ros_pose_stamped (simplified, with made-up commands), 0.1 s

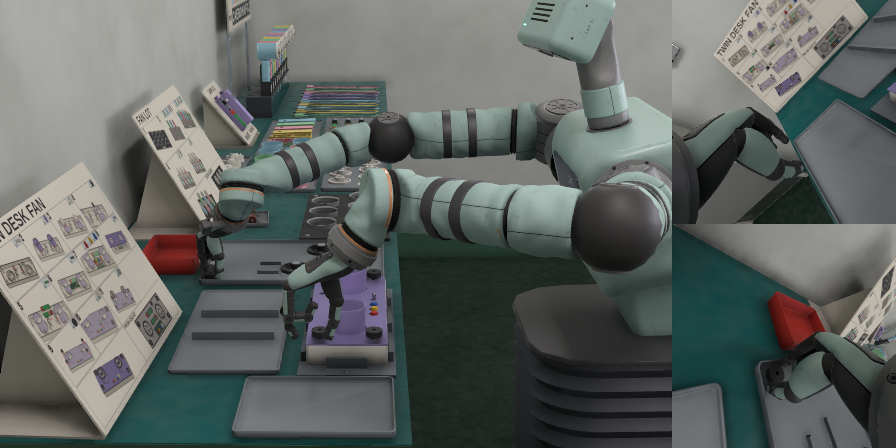R 742 -212 18, 0 0 -100, 64 -77 0, 11, tips 13 23 104, 13 56 105, 6 37 59. L 527 329 132, 0 0 -100, -100 0 0, 18, tips 13 -17 105, 13 -61 105, 5 -36 62. Base. Camera 453 1460 618, 3 -96 -29, -100 -3 -1
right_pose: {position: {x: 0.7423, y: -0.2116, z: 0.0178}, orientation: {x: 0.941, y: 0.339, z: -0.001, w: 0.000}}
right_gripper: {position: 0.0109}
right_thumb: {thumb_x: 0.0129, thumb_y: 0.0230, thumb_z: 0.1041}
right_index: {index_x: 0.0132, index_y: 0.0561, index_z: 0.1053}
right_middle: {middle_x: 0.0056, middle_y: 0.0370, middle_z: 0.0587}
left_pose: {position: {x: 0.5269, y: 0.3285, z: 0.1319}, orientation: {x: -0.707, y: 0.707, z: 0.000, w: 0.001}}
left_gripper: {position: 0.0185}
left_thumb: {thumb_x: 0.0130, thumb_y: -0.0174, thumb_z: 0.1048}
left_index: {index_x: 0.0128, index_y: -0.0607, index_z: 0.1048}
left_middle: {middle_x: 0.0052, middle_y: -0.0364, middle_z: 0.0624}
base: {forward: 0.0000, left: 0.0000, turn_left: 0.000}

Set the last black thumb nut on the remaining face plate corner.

right_pose: {position: {x: 0.7425, y: -0.2117, z: 0.0177}, orientation: {x: 0.941, y: 0.339, z: -0.001, w: 0.000}}
right_gripper: {position: 0.0000}
right_thumb: {thumb_x: 0.0135, thumb_y: 0.0271, thumb_z: 0.1033}
right_index: {index_x: 0.0137, index_y: 0.0521, index_z: 0.1046}
right_middle: {middle_x: 0.0056, middle_y: 0.0369, middle_z: 0.0580}
left_pose: {position: {x: 0.5267, y: 0.3285, z: 0.1320}, orientation: {x: -0.707, y: 0.707, z: 0.000, w: 0.001}}
left_gripper: {position: 0.0182}
left_thumb: {thumb_x: 0.0128, thumb_y: -0.0175, thumb_z: 0.1048}
left_index: {index_x: 0.0127, index_y: -0.0607, index_z: 0.1048}
left_middle: {middle_x: 0.0051, middle_y: -0.0366, middle_z: 0.0616}
